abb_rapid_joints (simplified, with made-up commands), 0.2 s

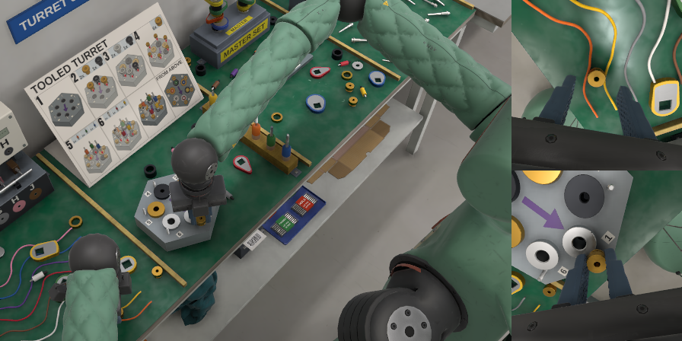R joints 102 1 -99 106 -81 78 -47, 540 273 81, 0 0 -100, -51 -86 0, 21. L joints 115 94 -116 130 87 -90 93, 509 523 50, 0 0 -100, 84 -55 0, 49. Torso joints 451. Base. Camera -23 643 1198, 42 -40 -82, -67 -74 2
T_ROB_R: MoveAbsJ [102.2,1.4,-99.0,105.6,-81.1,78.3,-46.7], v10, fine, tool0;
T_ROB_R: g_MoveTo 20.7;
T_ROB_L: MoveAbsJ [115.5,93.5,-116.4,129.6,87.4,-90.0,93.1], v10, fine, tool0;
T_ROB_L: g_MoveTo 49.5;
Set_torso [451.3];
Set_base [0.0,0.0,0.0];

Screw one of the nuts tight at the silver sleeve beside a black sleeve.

T_ROB_R: MoveAbsJ [104.0,1.1,-100.6,105.5,-79.4,76.0,-19.7], v40, fine, tool0;
T_ROB_R: g_MoveTo 0.1;
